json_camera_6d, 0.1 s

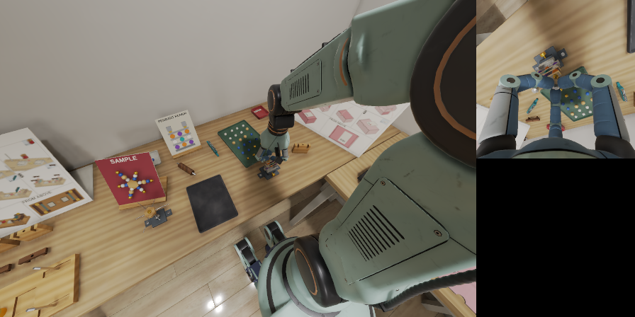R 117 -2 595, 0 57 82, -85 -43 30, 7, tips 0 -11 131, 11 6 132, -10 6 132. Base. Head -28 55. Camera 605, 0 -57 -82
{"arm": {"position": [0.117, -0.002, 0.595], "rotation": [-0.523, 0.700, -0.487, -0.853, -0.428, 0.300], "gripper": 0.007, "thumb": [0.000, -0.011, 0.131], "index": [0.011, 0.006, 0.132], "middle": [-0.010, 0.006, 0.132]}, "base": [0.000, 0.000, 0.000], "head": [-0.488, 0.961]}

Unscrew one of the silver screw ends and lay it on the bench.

{"arm": {"position": [0.127, -0.009, 0.584], "rotation": [-0.523, 0.700, -0.487, -0.853, -0.428, 0.301], "gripper": 0.000, "thumb": [0.000, -0.003, 0.126], "index": [-0.002, -0.001, 0.122], "middle": [0.002, -0.001, 0.122]}, "base": [0.000, 0.000, 0.000], "head": [-0.488, 0.961]}
